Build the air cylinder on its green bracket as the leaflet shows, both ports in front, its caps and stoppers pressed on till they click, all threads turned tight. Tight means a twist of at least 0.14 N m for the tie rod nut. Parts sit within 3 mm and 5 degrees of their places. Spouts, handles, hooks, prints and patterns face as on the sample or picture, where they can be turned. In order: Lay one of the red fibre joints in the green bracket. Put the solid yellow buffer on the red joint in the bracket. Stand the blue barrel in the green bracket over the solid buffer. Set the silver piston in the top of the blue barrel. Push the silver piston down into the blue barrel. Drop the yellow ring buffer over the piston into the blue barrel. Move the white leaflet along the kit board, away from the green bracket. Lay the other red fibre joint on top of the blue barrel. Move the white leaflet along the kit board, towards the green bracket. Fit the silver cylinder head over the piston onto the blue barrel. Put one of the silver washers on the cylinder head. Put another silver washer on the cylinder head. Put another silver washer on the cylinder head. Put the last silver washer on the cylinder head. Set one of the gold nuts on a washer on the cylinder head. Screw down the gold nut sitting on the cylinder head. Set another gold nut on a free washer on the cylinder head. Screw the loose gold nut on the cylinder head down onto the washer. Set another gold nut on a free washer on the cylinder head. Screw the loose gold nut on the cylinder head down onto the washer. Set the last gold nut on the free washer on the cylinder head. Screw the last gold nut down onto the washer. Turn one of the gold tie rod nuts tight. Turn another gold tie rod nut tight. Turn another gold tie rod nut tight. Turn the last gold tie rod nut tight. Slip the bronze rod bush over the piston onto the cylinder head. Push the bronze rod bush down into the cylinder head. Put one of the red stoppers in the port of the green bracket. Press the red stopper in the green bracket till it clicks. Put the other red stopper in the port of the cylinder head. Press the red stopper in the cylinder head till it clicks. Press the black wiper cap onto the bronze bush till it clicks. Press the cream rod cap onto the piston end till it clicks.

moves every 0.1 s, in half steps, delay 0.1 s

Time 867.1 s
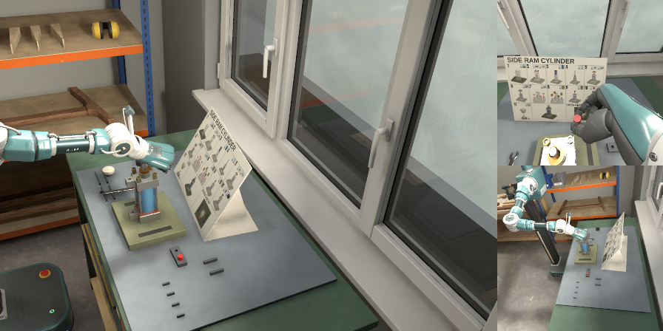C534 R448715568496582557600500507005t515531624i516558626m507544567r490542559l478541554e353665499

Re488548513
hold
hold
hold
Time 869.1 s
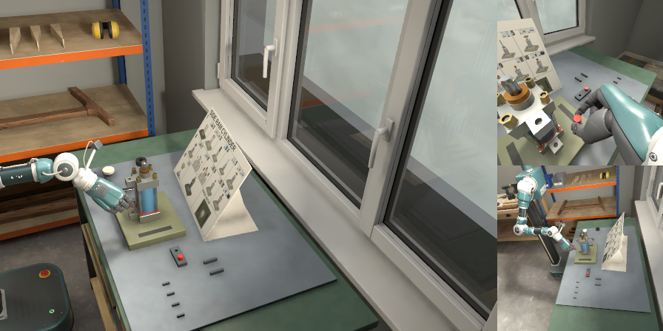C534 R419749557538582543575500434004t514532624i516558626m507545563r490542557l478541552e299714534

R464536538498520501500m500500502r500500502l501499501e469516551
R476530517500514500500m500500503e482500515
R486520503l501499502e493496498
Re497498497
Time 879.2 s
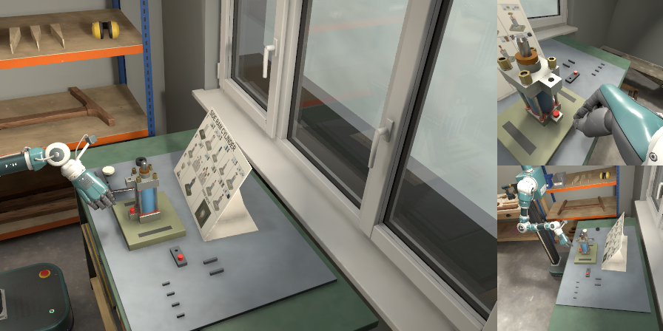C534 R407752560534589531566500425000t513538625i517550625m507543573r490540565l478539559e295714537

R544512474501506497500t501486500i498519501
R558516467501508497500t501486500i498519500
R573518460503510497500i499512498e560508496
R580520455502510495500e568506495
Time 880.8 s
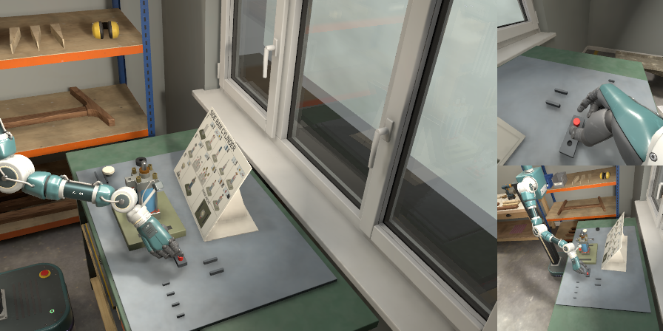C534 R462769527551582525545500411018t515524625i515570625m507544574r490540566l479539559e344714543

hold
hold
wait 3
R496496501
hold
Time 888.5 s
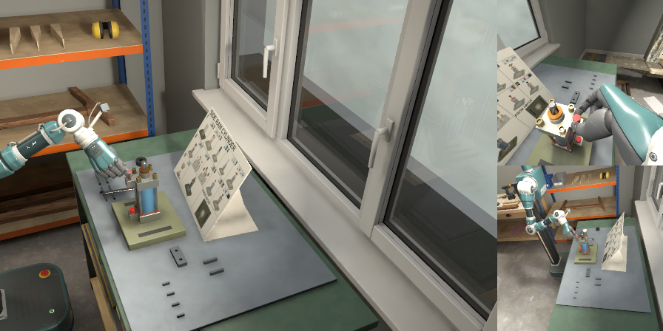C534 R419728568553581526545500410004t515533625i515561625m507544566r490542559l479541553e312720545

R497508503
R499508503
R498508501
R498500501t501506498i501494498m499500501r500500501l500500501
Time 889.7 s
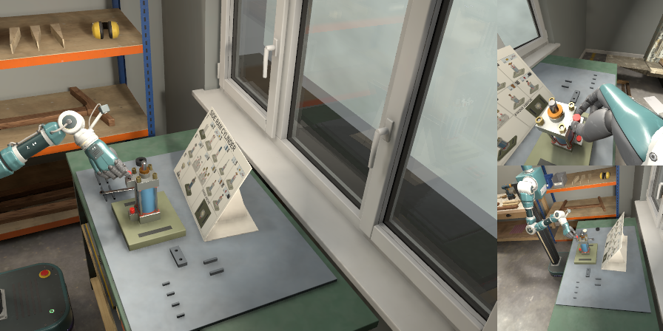C534 R419729568553581526545500410004t516534624i516560625m506545565r490542558l478541552e311720546

R497494503494500496500t500505499
R497494503494502496500l501500501
hold
R498498501499500498500
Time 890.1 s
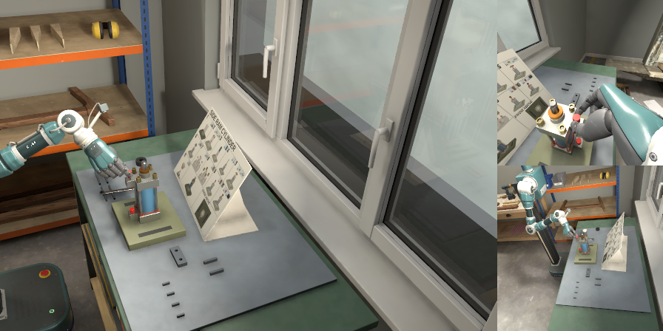C534 R419728568556580522544494410004t516533624i516561626m506545566r490542559l478541554e310720546

R498500501
hold
hold
hold
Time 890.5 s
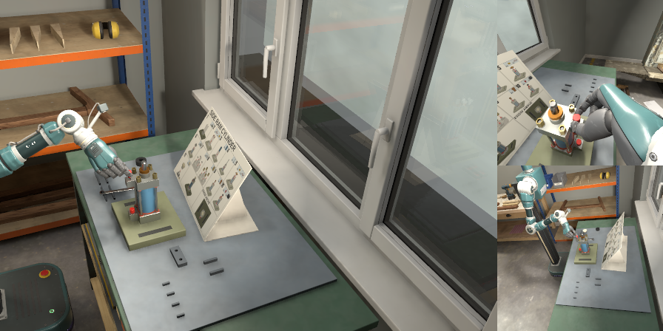C534 R419728568556580523544494410004t516533624i516561626m506545566r490542559l479541554e310720546

R498500501
R497504499
R496506499
R496508501
R496508501
R498510501
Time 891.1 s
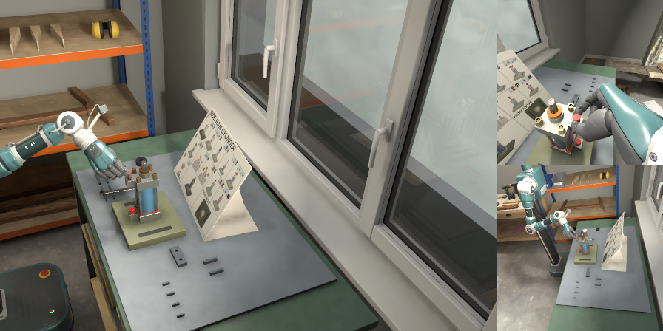C534 R419729568556580522544494410004t516534624i516561626m506545566r490542559l479541554e309720546

R498508501
hold
R497500503
hold
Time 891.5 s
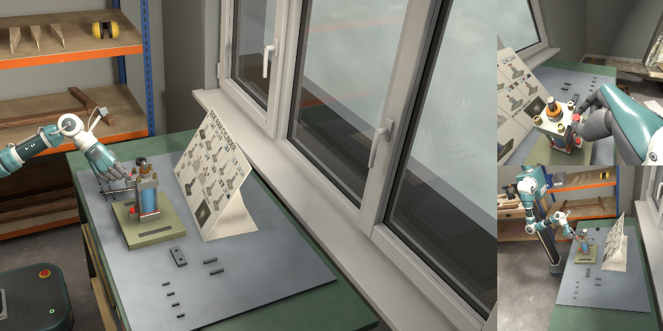C534 R419731568556580522544494410004t516534624i516561626m506545566r490542559l479541554e309720546

hold
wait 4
R497498503t500502499i500497499
Rt500499500i500499500
Ri500501500
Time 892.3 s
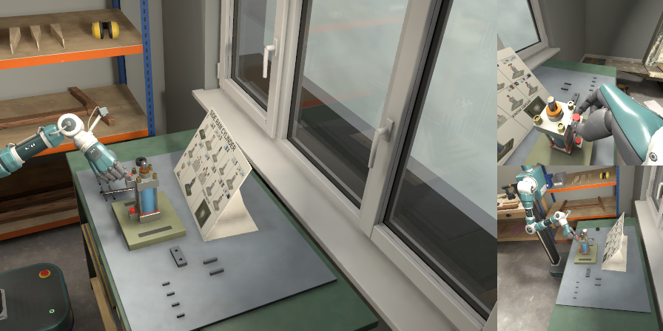C534 R419731568556580522544494410004t516534624i516562626m506545566r490542559l479541554e309720546

Rt500498500i500501500
Rt500497500i500502500
Rt500497500i500502500
R498498501t500493500i500506499m500500502r500500502l500500502
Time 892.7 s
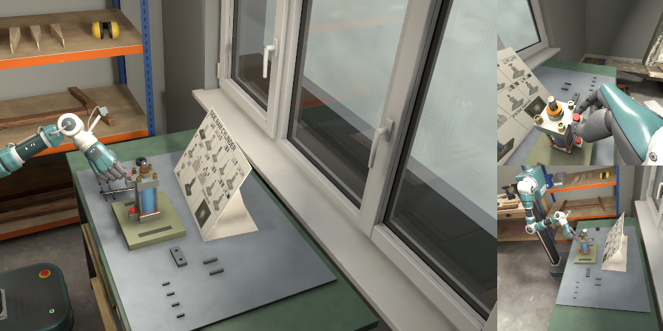C534 R419731568556580523544494410008t516531624i516564626m506545566r490542559l479541554e309720546

Rl500498503
Rt499496500i499503500m500500502
Rm500500502r500500502l501499503
Rm500500502l500500502
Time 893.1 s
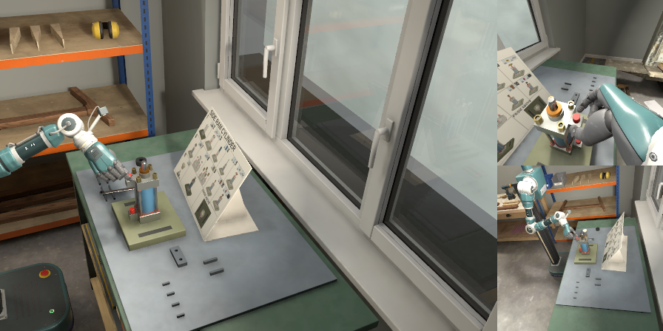C534 R419731568556580523544494410017t515525624i515569626m506544569r490542562l479539558e309720546

Rm500500502r500500502l500500502
R498494501m500500502r500500502l500500502
R498486501m500500502
R496480501m500500502r500500502
R496480501m500500502r500499501
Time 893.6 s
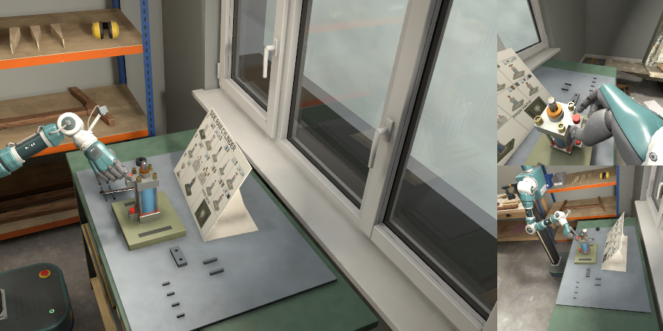C534 R419729568556580523544494410017t515525624i515569626m506544571r490542564l479539560e309720546

R498484501m500500502
Rr500499501
Rm500500501
hold
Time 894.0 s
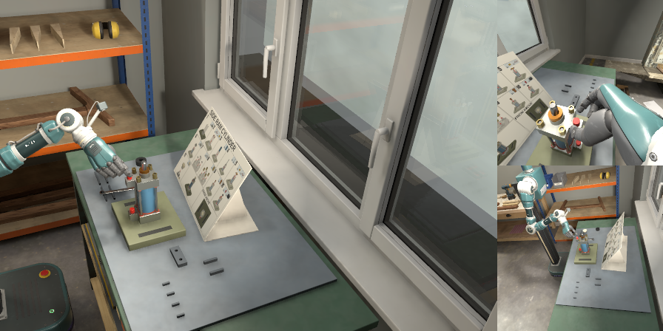C534 R419726568556580523544494410016t515525624i515569626m507544574r490540566l479539560e310720546

hold
Rt500505500i500493500
hold
R499498503498500501500t500505500i501493500
R499498503499500503500t500504500i501493500
R499500503500500506500t500504500i501493500e515498495
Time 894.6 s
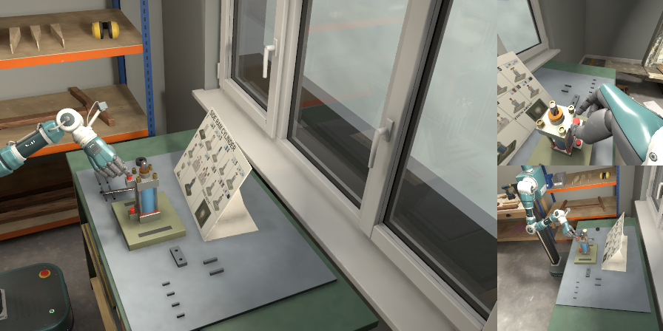C534 R419726568555580522544494410007t515530624i515561626m507544574r490540566l479539560e311720547

R500500500500500511500t500504500i501493500
R503500501497500516500t500504500i501493499
R503500501496500520500t500505500
R503500503496500518500t500505500
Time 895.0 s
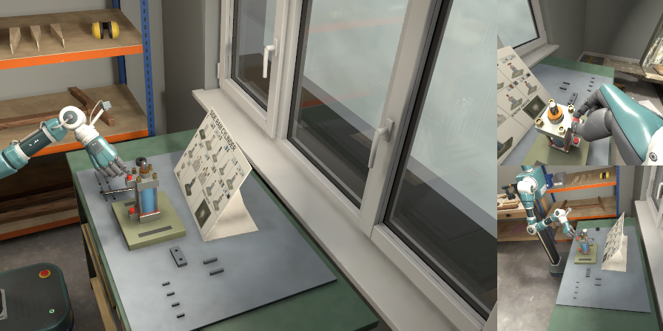C534 R419727568548585521544497410000t515535624i517553626m507544574r490540566l479539560e317720547

R501500502496500514500t500505500
Rt500505500i500499500
Rt500503499i500498499
R498498501500500500500t501510497i502490497m500499499r500500499l500500498
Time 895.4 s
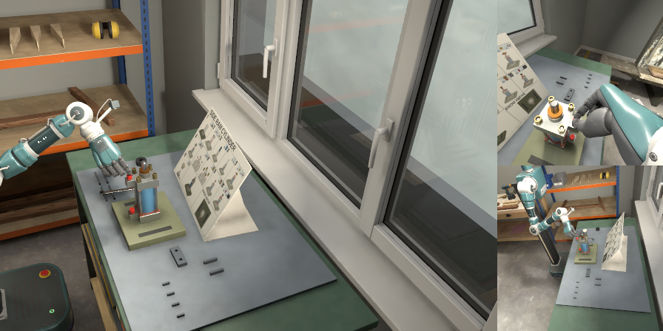C534 R419727568541589520545500410000t515540625i517552626m507544574r490540566l479539560e320721548

R498498501t501510496i502488496m500500497r500500497l501500497
Rt500505498i500495498m500500497
R498502501i500495498m500500497r500500497l501500497
R498506501t500504499i500499500m500500497l500501498
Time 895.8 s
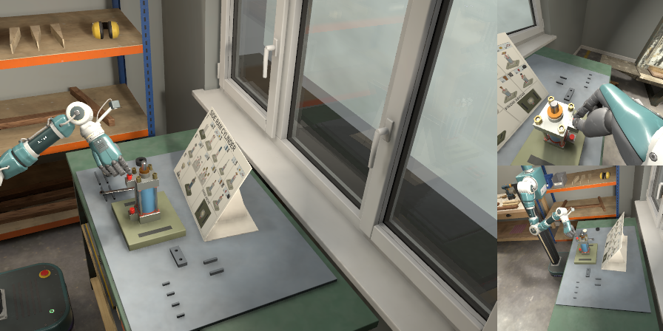C534 R419727568541589520545500410000t515539625i517549625m507544571r491540563l479539557e321721548

R496508501m500500499l500501500
R496506501i500501500m500500502r499500501
R496510501t501510497i501494498l500500502
R498514501t501512496i501492497m499500500r500501500l500499500
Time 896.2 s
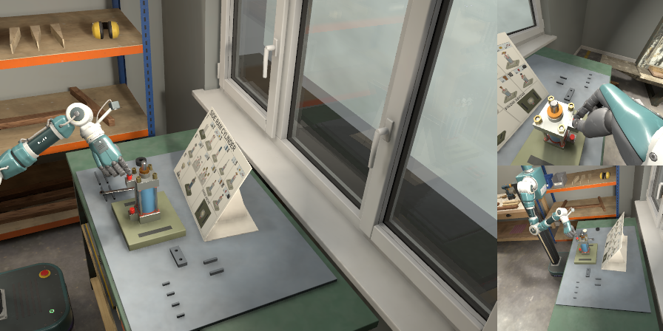C534 R419728568541589520545499410000t515539625i517549625m507544570r490540563l479540556e320721548

R498516501t501509497i501496498m500500499
R497518503t502517494i502488495r500501499l500500499
R497520503t503525490i504480490m500500497r500500497l501501498
R497524503i504480491r500500497l501501498
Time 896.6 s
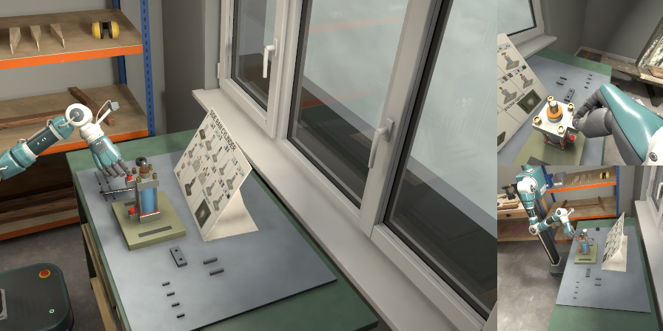C534 R420728568542588520545499410000t514540624i517549625m506544570r490541562l478539556e319721548

Rm500500497l501501498
Rm500500497r500501497l500500498
Rt502510497i501494498l500501498
Rt502508498i501496499m500500501r499500500l499500500
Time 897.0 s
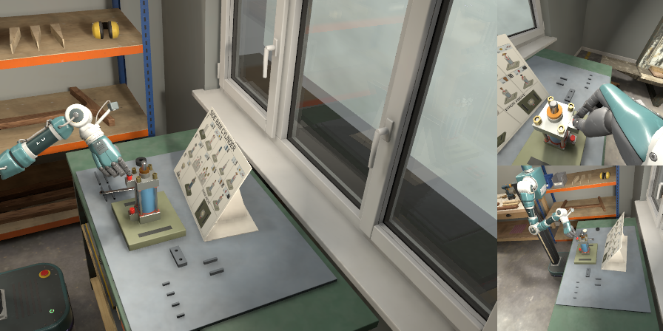C534 R420728568543588520545499410000t514540624i517548625m506544566r490542558l479540553e319721548

R497522503m500500503r500500503l500500502
R499510503t501506499i499500500m500500504r500499504l500499503
R499496503t500504500i499503501m500500504r500499504l501499504e511498496
R500480500t500504499m500500504r500499504
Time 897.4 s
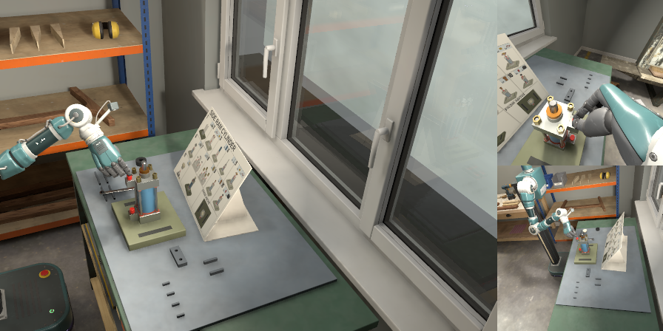C534 R419728568542589520545499411000t514539625i517549625m506544569r490541561l478540555e320721548

R498464501t502516495i502489496m500500502r500500502
R496446501t503517494i503485494m500500498r500501498l500500498
R494438502t503519493i503482493m500500497r500500497
R494444502t502515494i501486494m500500497r500500497
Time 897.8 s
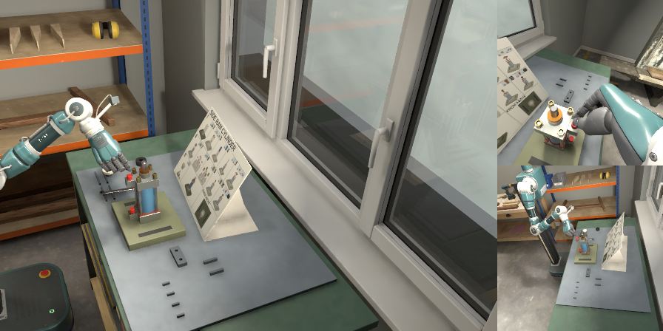C534 R420720568541589520545500410000t514542625i519550626m506544570r490541562l479540556e326720549

R494460502t502517493i500484493m500500497r500500497l501501498e527494497
R496478501t503515495i502486495r500501498
Rt504519492i503482492m500501498r500501498l500501498
Rt503508497i499493497m500500497r500501497l500501498
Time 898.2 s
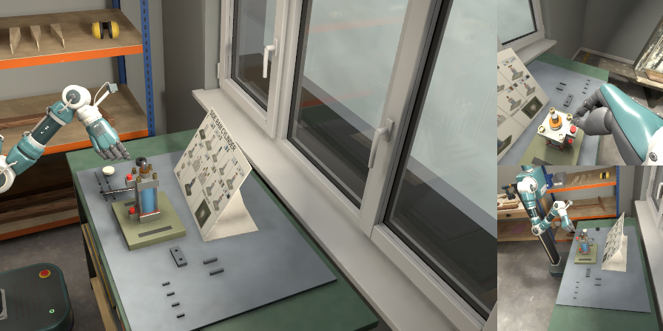C534 R419713568541589520545500410000t513542625i517550625m506544567r490541559l479540554e329720548

Rt502501499i500501500m501500500r499500500l500501500
Rt503504498i501498499m500499503r500500503l500499502
Rr500500502l500500502
Rt502499500i501503501m499499506r500500502l501499501
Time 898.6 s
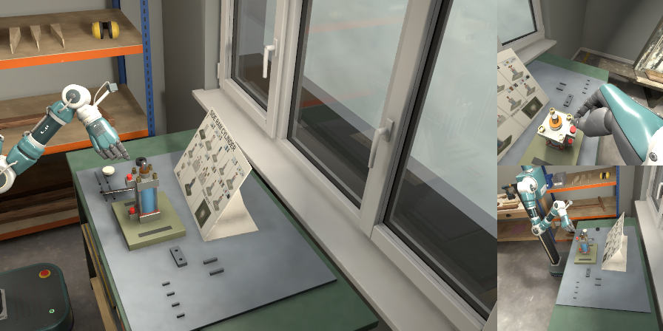C534 R419713568541589520545500410000t513541624i517552626m507543567r490541560l478541554e329720548

Rt501483503i500519504m499499521l501499501
Rt499464503i503543502m499523547r500500502l501499502
Rt501454499i505543498m500549550r500500503l500499503
Ri506534495m501560532r500500503l500499503
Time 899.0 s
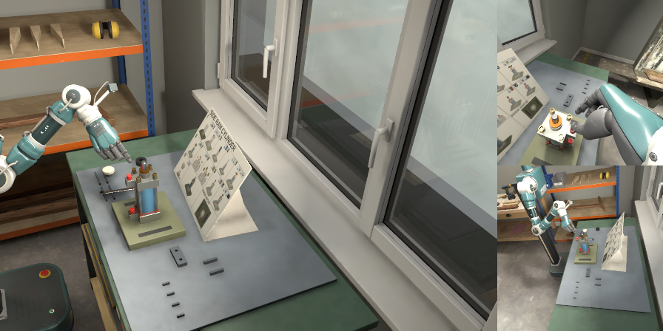C534 R419713568541589520545500410035t513517628i519581629m505552606r490541562l479540556e329720548

Rt501478496
Rm501520500r500500502l500500502
Rt500495499
Rr500499501
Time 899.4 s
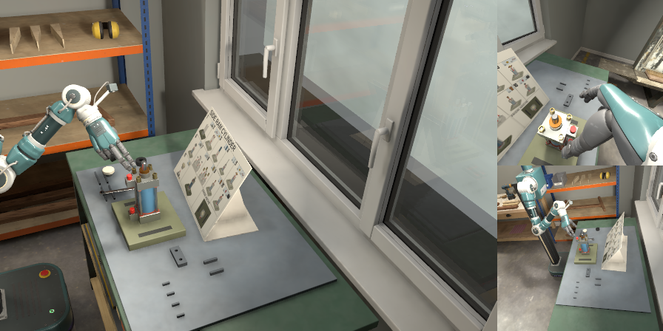C534 R419713568541589520545500410096t514488623i523605624m506605625r490541565l479539559e329720548

R497494503t501509502i500496501m500496500r500499501
R496480512498496501500t500513502i500490501m500489500
R495474529495490504500t500514501i500488500m500488500
R493484553492484507500i500492499m500488500
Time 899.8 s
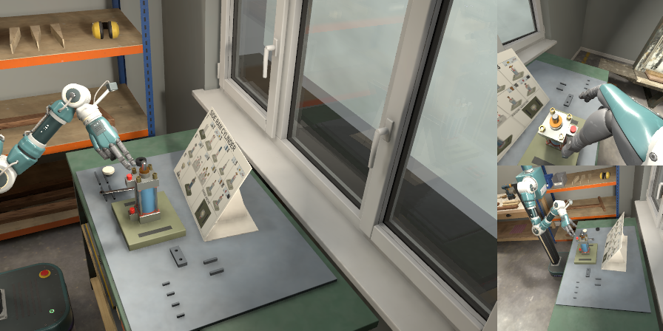C534 R419710570540589520546499411086t515496624i523597626m506598625r490540566l478539560e333719549

R490506575492482507500t500505500i500492499m500488500
R488534587492480507500m500495500e508504523
R487552589490480508500t500502498i500494500m500495500e498506520
R488558587490480508500t500503499i500499500m500499500e495506523
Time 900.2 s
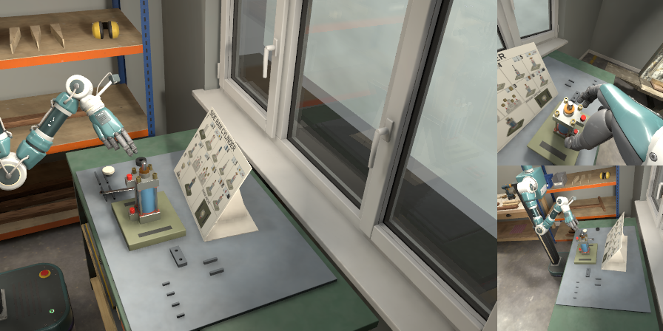C534 R417714585532593519558497418068t515504625i523587625m506587625r490540566l478539560e335720554

R489558589492480507500t500503500i500496500m500496500r500500499e495504529
R489560589493480509500t500502500i500497500m500498500r499500500e498504530
R489560589493480509500t500503500i500498500m500499500e501504534
R489560589490480508500t500508500i500497500m500497499r500500499l500500499
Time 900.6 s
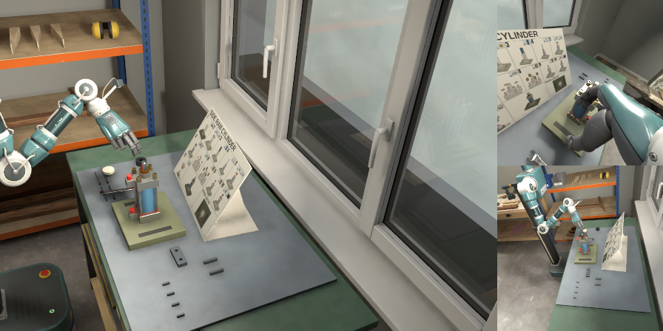C534 R415727603523596516569496428061t515507624i523583625m506583625r490540566l478539560e335721561

R489558589490478508500t500502500i501500500m500501500r501500500l501500500
R487560589492478507500m500501500
R487560589492480507500t500498500i500501500r500500501
R486560587492480507500e511498545
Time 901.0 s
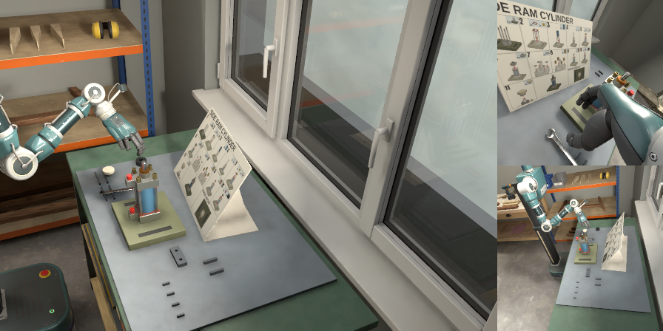C534 R413740621516598512579495439058t515511624i524583625m506584625r491540566l479539559e336721571

R489558589492480507500e516494545
R489558589492480507500
R489558589490480508500
R489560589490480508500
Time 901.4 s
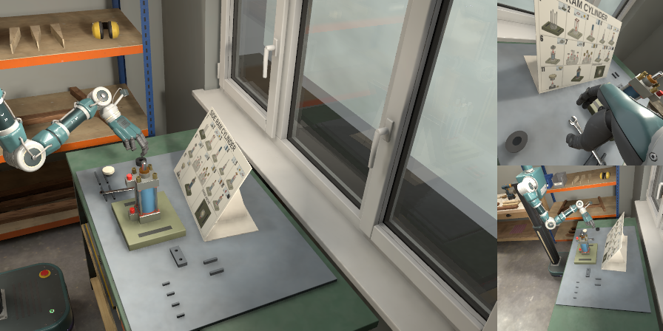C534 R411753639508599507587496451058t515510624i524583625m506584625r490540566l479539560e339719582

R488558587492480507500e522482558
R487554579494482506500e535478545
R490548563494484506500e544476535
R494538544496488506500e540478524
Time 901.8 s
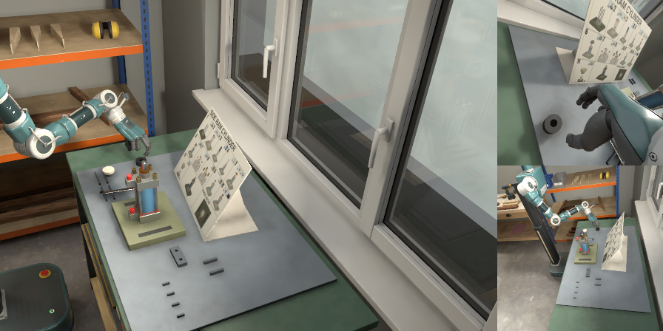C534 R409766656502600502593499463058t515510624i524583625m506584625r490540566l479539560e345715592

R494528525497492503500e531482515
R495514510
hold
R498498501
